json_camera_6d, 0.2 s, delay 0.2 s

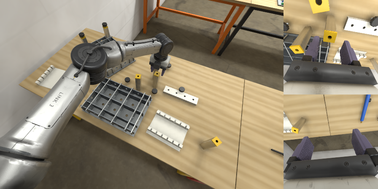R 539 152 373, 0 50 87, 92 34 -19, 94. L 93 -137 699, 0 50 87, 90 38 -22, 52. Base. Head 23 60. Camera 709, 0 -50 -87
{"right": {"position": [0.539, 0.152, 0.373], "rotation": [0.389, -0.800, 0.457, 0.921, 0.337, -0.194], "gripper": 0.094}, "left": {"position": [0.093, -0.137, 0.699], "rotation": [0.439, -0.779, 0.448, 0.898, 0.382, -0.217], "gripper": 0.052}, "base": [0.000, 0.000, 0.000], "head": [0.401, 1.051]}

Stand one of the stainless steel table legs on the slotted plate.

{"right": {"position": [0.539, 0.152, 0.373], "rotation": [0.389, -0.800, 0.458, 0.921, 0.337, -0.194], "gripper": 0.094}, "left": {"position": [0.093, -0.126, 0.728], "rotation": [0.432, -0.782, 0.450, 0.902, 0.375, -0.213], "gripper": 0.052}, "base": [0.000, 0.000, 0.000], "head": [0.401, 1.051]}
